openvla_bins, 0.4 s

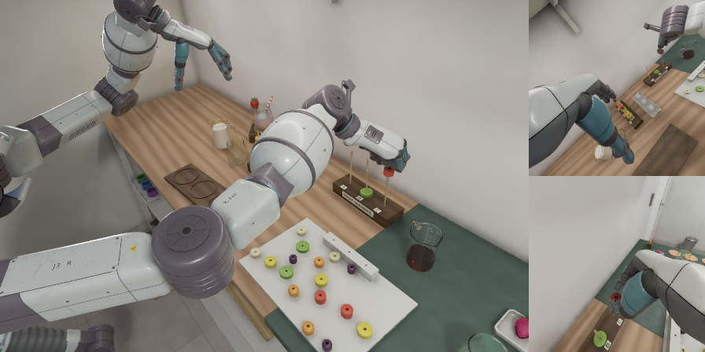R 326 -35 914, 40 45 80, 75 33 -57, 13, tips 21 34 153, 23 81 155, 9 55 92. L -174 -275 990, 11 79 60, -94 28 -19, 119, tips 21 14 152, 30 -130 154, 6 -130 154. Base. Camera 756, -11 -79 -60

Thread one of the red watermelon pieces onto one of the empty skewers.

129 129 127 128 128 128 3 128 131 128 128 124 128 128 128 128 128 128 128 128 128 128 255 128 128 128 128 128 128 128 128 128 128 128 128
